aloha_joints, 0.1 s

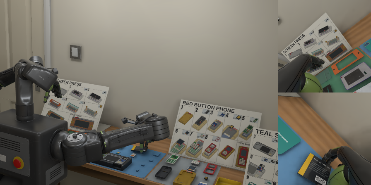R joints 105 46 -115 87 -100 45 -142, 608 -244 23, 0 1 -100, 98 18 0, 58, tips 15 11 124, 24 83 126, 6 83 125, -10 40 61, -21 39 55. L joints 109 54 -72 108 81 -96 52, 473 235 246, 0 0 -100, -100 0 0, 96, tips 15 12 123, 21 -106 124, 4 -106 125, -13 -107 122, -28 -104 102. Torso joints 275. Base. Camera -855 -837 726, 89 39 -25, 41 -91 6
[1.899, 0.950, -1.253, 1.891, 1.415, -1.683, 0.904, 1.00, 0.015, 0.012, 0.123, 0.021, -0.106, 0.124, 0.004, -0.106, 0.125, -0.013, -0.107, 0.122, -0.028, -0.104, 0.102, 1.836, 0.807, -2.014, 1.517, -1.754, 0.777, -2.482, 0.60, 0.015, 0.011, 0.124, 0.024, 0.083, 0.126, 0.006, 0.083, 0.125, -0.010, 0.040, 0.061, -0.021, 0.039, 0.055, 0.275, 0.000, 0.000, 0.000]

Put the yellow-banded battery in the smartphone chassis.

[1.899, 0.951, -1.252, 1.891, 1.415, -1.683, 0.904, 1.00, 0.015, 0.012, 0.123, 0.021, -0.106, 0.124, 0.004, -0.106, 0.125, -0.013, -0.107, 0.122, -0.028, -0.104, 0.102, 1.878, 0.823, -2.022, 1.594, -1.802, 0.829, -2.406, 0.45, 0.016, 0.023, 0.124, 0.023, 0.077, 0.125, 0.006, 0.078, 0.124, -0.010, 0.040, 0.058, -0.021, 0.039, 0.054, 0.275, 0.000, 0.000, 0.000]
